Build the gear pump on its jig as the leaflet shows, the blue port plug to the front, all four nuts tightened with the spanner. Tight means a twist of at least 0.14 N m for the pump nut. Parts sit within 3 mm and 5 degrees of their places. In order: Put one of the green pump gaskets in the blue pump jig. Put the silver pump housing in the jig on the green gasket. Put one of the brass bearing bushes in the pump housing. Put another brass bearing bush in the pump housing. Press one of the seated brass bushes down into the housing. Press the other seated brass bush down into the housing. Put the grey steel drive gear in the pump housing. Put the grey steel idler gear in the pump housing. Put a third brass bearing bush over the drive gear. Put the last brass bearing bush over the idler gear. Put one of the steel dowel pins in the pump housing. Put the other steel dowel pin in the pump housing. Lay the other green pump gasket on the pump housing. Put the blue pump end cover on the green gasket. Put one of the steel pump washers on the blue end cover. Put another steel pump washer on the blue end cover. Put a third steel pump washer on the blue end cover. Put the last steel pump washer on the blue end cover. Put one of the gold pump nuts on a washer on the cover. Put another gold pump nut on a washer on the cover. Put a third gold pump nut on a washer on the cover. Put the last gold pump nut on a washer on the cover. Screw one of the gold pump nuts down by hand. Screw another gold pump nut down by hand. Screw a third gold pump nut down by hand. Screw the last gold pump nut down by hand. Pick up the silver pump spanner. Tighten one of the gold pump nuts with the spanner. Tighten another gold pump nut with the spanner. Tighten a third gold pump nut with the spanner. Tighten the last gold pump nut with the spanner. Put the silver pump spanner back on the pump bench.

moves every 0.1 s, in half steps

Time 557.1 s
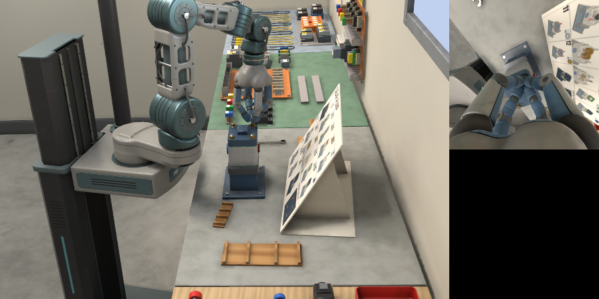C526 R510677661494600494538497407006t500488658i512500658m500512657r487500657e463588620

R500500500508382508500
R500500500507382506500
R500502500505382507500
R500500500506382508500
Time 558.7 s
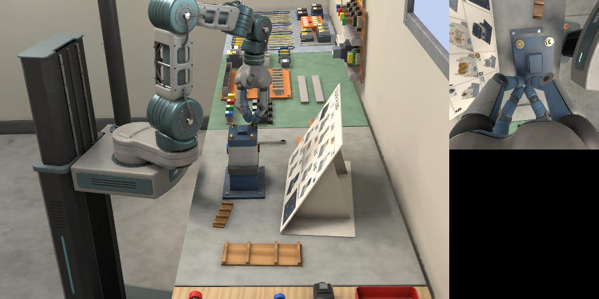C526 R510677661493600494431500572006t500488658i513500658m500512657r487500657e463588620

R499510498507382506500
R499518498505398507500
R500518500501478502500
R501512502496566495500
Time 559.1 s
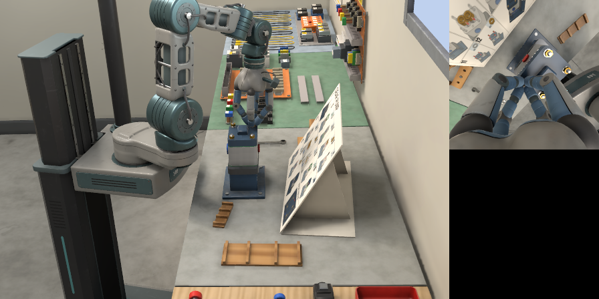C526 R510680661494600493403495522006t500488658i513500658m500512657r487500657e464589620

R498506501494610492500
R498504501492620492500t500500499r501500500
R499504498492620492500i498500499
R500504500492620492500t500501499i499500500
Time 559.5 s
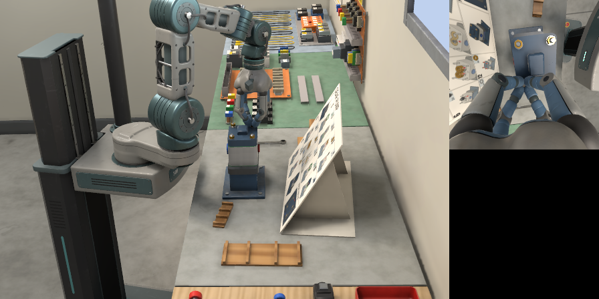C526 R510681661494600493451503587006t500487657i513500658m500512657r487500657e464588621

R499502498494620492500
R499502498495618493500t500502500i498500500m500499500r502500500
R499502498493618494500
R500504500493620494500t500503499m500498500r504500499e506504498
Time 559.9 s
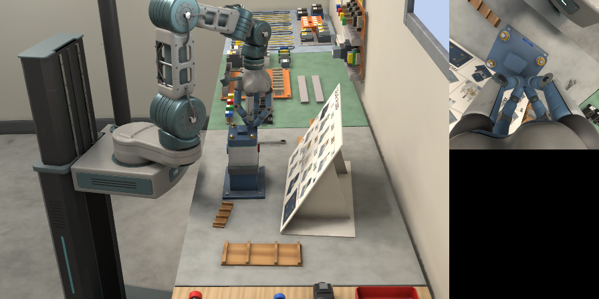C526 R510680661494600494536508593007t500487658i512500658m500513658r486500658e463588621

R500504500492620492500t500503499i498500499m500497500r504500499
R497504499492618492500
R500502500493618494500
R500502500495618493500m500497499
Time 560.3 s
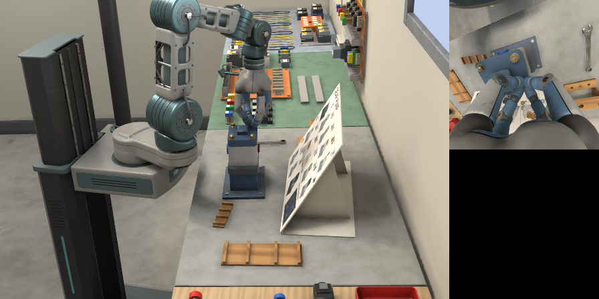C526 R510680661494600493595508531006t500488658i512500658m500513659r488500658e464589620

R499504498494618492500m500497498
R498504501492618492500m500496498r503500498
R498504501493618494500
R499504498493618494500m500495498
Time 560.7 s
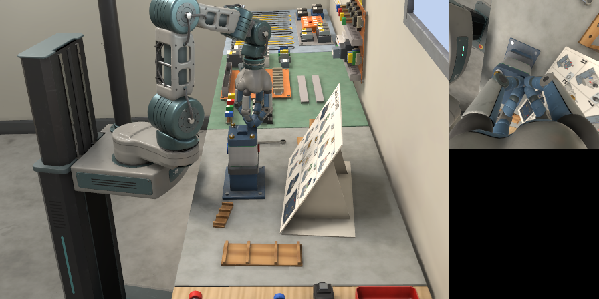C526 R510680661494600494585501447006t500488658i512500658m500513659r487500658e464588620

R499504498492618492500m500495497r504500498
R497504499492620492500i497500498
R498504501492620492500m500495497r504500498
R499504498492618492500t500502499i496500498
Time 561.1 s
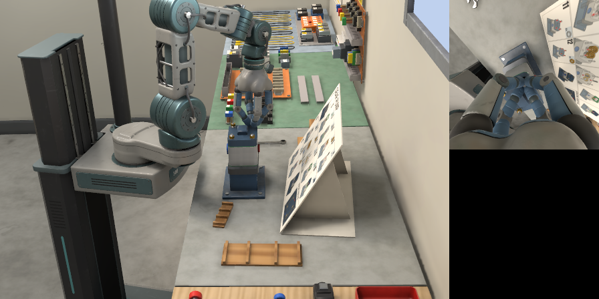C526 R510681661494600493512494401005t500489657i513500658m500513658r488500658e464588621

R497502499492618492500
R497502499495610493500m500494497
R499504498496570495500m500494498e505502496
Ri495500498
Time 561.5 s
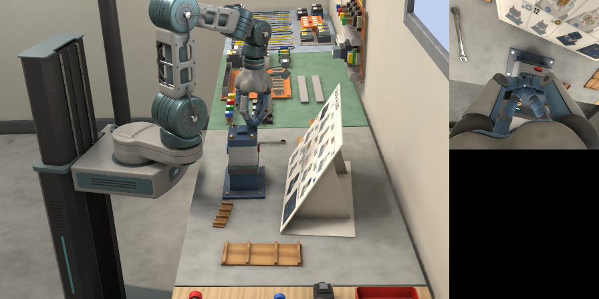C526 R510680661494600493443491418004t500489657i513500658m500512657r489500657e464588621

R497504499500504500500
R500504500
Rr503500499
R500502500501490502500i495500498
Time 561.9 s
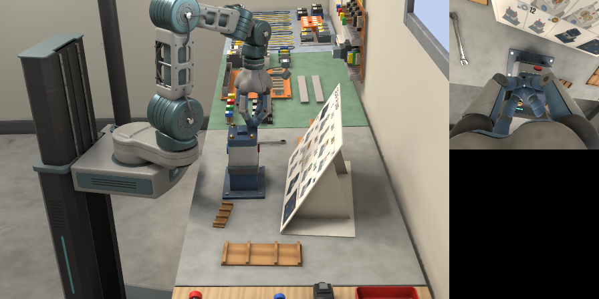C526 R510680661494600494441491420004t500489657i512500657m500511658r489500657e464588620

R500490500503450503500
R498478501505404507500
R498480501508384508500r502500499
R500492500508380508500t500499500i499500500m500499499r500500499
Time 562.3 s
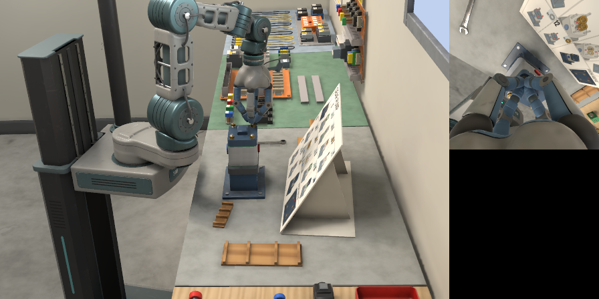C526 R510677661494600494495493400003t500489657i511500657m500511658r489500657e463588620

R497498499508380508500i499500500m500500499r500500499
R493498499507380506500i499500500m500500499r501500500
R489498500505380507500t500501500i499500500r501500500
R487498501504380505500m500499500
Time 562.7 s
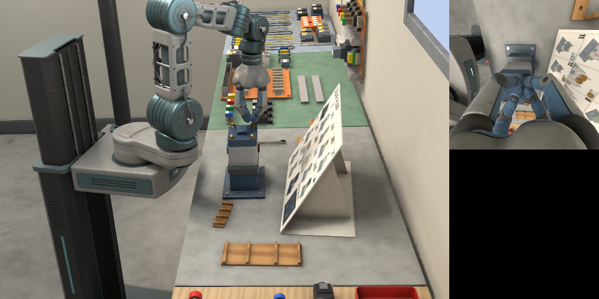C526 R508677661495600494575499433006t500487658i512500658m500512657r488500658e462588619

R486498502504380505500i499500499
R483498501504380505500
R483498501504380505500
R481498502502380506500
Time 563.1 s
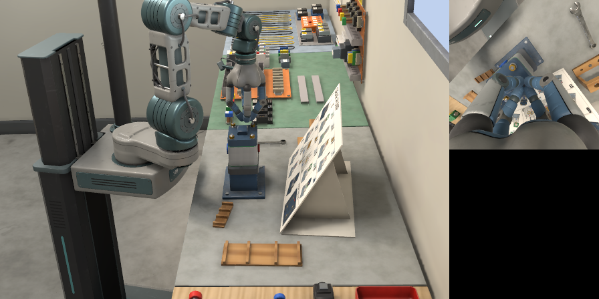C526 R505676661498600494599503516006t500488658i512500658m500512658r488500658e459588616

R478498501502380504500
R478498501500380504500
R480500500499380503500
R481502502498380505500
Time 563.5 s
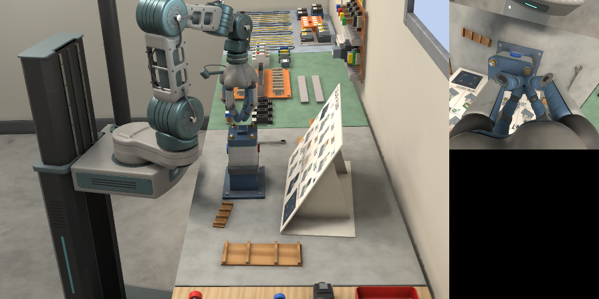C526 R501676661501600493549505587006t500488658i513500658m500512658r488500658e456588613

R481502502498380505500
R481504502495380504500
R483502501495380504500
R487502501496380506500
